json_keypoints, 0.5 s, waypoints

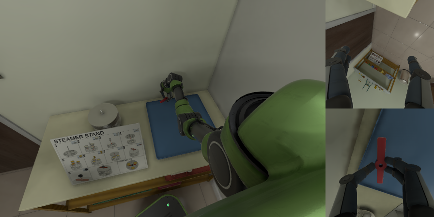R 695 -458 80, 0 0 -100, -98 -21 0, 18, tips 0 -18 145, 12 19 146, -12 17 146. L 531 583 169, 49 31 -81, -87 19 -46, 126, tips 0 75 145, 12 -74 147, -12 -74 147. Base. Head -33 51. Camera 99 -41 869, 52 -34 -78, -54 -84 0
{"right": {"points": [694.5, -457.7, 200.3, 713.3, -454.0, 80.3, 676.0, -462.0, 80.2], "thumb": [0.0, -17.5, 144.7], "index": [11.5, 18.5, 146.4], "middle": [-11.5, 16.8, 145.9]}, "left": {"points": [471.2, 546.1, 267.0, 467.1, 596.7, 136.0, 594.0, 568.9, 202.8], "thumb": [0.0, 75.2, 145.4], "index": [11.5, -74.1, 146.5], "middle": [-11.5, -74.1, 146.5]}, "base": [0.0, 0.0, 0.000], "head": [-0.576, 0.898]}

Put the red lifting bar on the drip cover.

{"right": {"points": [659.3, -437.6, 335.1, 669.9, -435.4, 215.1, 647.8, -440.1, 215.2], "thumb": [0.0, -9.1, 141.7], "index": [11.5, 9.5, 143.5], "middle": [-11.5, 10.3, 143.9]}, "left": {"points": [471.0, 545.9, 266.9, 467.1, 596.6, 135.9, 594.0, 568.8, 202.9]}, "base": [-0.1, -0.1, 0.000], "head": [-0.579, 0.898]}
